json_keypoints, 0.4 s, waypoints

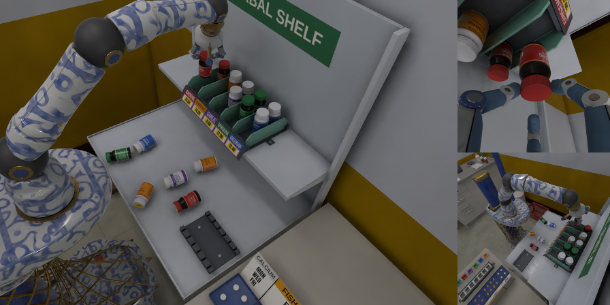R 671 142 1131, 23 49 -84, -50 80 33, 48, tips 0 -26 147, 29 16 148, -32 18 147. Base. Camera 142 -658 1728, 42 50 -76, 81 -59 5
{"arm": {"points": [643.1, 83.6, 1231.7, 688.2, 114.9, 1119.6, 654.2, 169.7, 1142.0], "thumb": [0.0, -26.3, 146.8], "index": [28.9, 15.7, 147.9], "middle": [-32.2, 18.5, 146.8]}, "base": [0.0, 0.0, 0.000]}

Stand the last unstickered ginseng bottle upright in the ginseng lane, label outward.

{"arm": {"points": [672.1, 96.0, 1198.3, 708.5, 120.9, 1083.6, 682.8, 165.0, 1097.1], "thumb": [0.0, -22.3, 145.9], "index": [24.8, 11.8, 146.6], "middle": [-32.6, 19.0, 146.8]}, "base": [-0.2, 0.1, 0.000]}
